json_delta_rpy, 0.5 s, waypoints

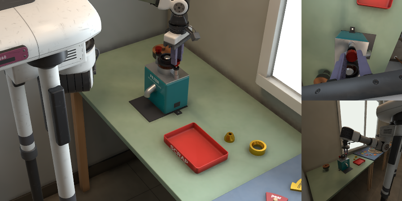R 688 98 229, 0 0 -100, -94 -35 0, 24. Base. Camera -245 -1120 1212, 44 66 -61, 83 -55 2

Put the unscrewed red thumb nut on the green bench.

{"arm": {"position": {"x": -9.1, "y": -4.4, "z": 14.6}, "rotation": {"roll": 0.2, "pitch": -0.4, "yaw": -4.6}, "grip": 0.00}, "base": {"forward": 0.0, "left": -0.1, "turn_left": 0.0}}
